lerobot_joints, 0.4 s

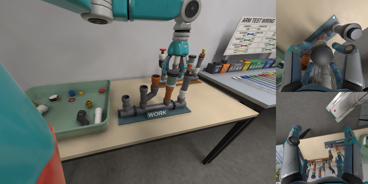R joints 107 40 -78 78 -69 95 151, 487 -100 464, 0 0 -100, 0 100 0, 126, tips 0 -73 123, 72 0 123, 0 72 123, -72 0 123. L joints 72 41 -66 73 82 -88 -164, 553 219 241, 0 0 -100, 88 -48 0, 71, tips 0 42 123, 42 0 123, 0 -42 123, -42 0 123. Torso joints 523. Base. Head 43 33. Camera 142 61 397, 61 57 -55, 68 -73 0
{"right_j1.pos": 107.2, "right_j2.pos": 40.0, "right_j3.pos": -78.5, "right_j4.pos": 78.4, "right_j5.pos": -69.0, "right_j6.pos": 95.4, "right_j7.pos": 151.4, "right_grip.pos": 100, "right_thumb_x.pos": 0.0, "right_thumb_y.pos": -72.6, "right_thumb_z.pos": 123.2, "right_index_x.pos": 72.4, "right_index_y.pos": 0.0, "right_index_z.pos": 123.3, "right_middle_x.pos": 0.0, "right_middle_y.pos": 72.4, "right_middle_z.pos": 123.3, "right_ring_x.pos": -72.4, "right_ring_y.pos": 0.0, "right_ring_z.pos": 123.3, "left_j1.pos": 72.5, "left_j2.pos": 41.4, "left_j3.pos": -66.0, "left_j4.pos": 72.8, "left_j5.pos": 81.7, "left_j6.pos": -88.0, "left_j7.pos": -164.0, "left_grip.pos": 56, "left_thumb_x.pos": 0.0, "left_thumb_y.pos": 42.2, "left_thumb_z.pos": 122.7, "left_index_x.pos": 42.5, "left_index_y.pos": 0.0, "left_index_z.pos": 122.7, "left_middle_x.pos": 0.0, "left_middle_y.pos": -42.0, "left_middle_z.pos": 122.9, "left_ring_x.pos": -42.5, "left_ring_y.pos": 0.0, "left_ring_z.pos": 123.0, "t1.pos": 522.8, "forward.pos": 0.0, "left.pos": 0.0, "turn_left.pos": 0.0, "pan.pos": 42.9, "tilt.pos": 33.2}

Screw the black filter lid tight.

{"right_j1.pos": 107.1, "right_j2.pos": 40.0, "right_j3.pos": -78.5, "right_j4.pos": 78.4, "right_j5.pos": -69.0, "right_j6.pos": 95.4, "right_j7.pos": 151.4, "right_grip.pos": 100, "right_thumb_x.pos": 0.0, "right_thumb_y.pos": -72.5, "right_thumb_z.pos": 123.2, "right_index_x.pos": 72.3, "right_index_y.pos": 0.0, "right_index_z.pos": 123.3, "right_middle_x.pos": 0.0, "right_middle_y.pos": 72.3, "right_middle_z.pos": 123.3, "right_ring_x.pos": -72.3, "right_ring_y.pos": 0.0, "right_ring_z.pos": 123.3, "left_j1.pos": 70.9, "left_j2.pos": 41.1, "left_j3.pos": -63.3, "left_j4.pos": 73.5, "left_j5.pos": 79.7, "left_j6.pos": -89.7, "left_j7.pos": -121.9, "left_grip.pos": 57, "left_thumb_x.pos": 0.0, "left_thumb_y.pos": 42.1, "left_thumb_z.pos": 122.7, "left_index_x.pos": 43.2, "left_index_y.pos": 0.0, "left_index_z.pos": 122.7, "left_middle_x.pos": 0.0, "left_middle_y.pos": -42.7, "left_middle_z.pos": 123.0, "left_ring_x.pos": -43.1, "left_ring_y.pos": 0.0, "left_ring_z.pos": 122.6, "t1.pos": 522.8, "forward.pos": 0.0, "left.pos": 0.0, "turn_left.pos": 0.0, "pan.pos": 42.9, "tilt.pos": 33.2}
